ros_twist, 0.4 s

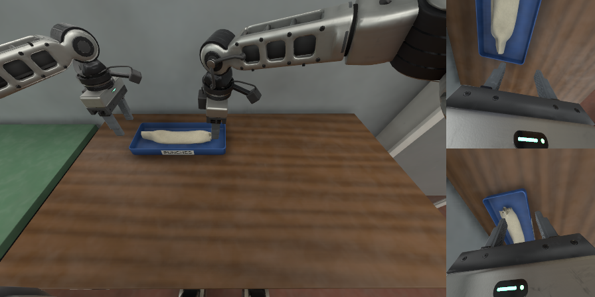R 484 45 992, 15 9 -98, -99 -5 -15, 60. L 479 318 993, 0 -1 -100, -100 -5 0, 60. Base. Head 3 49. Camera 118 4 1309, 66 3 -75, 5 -100 0

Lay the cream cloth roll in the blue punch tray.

finished: true
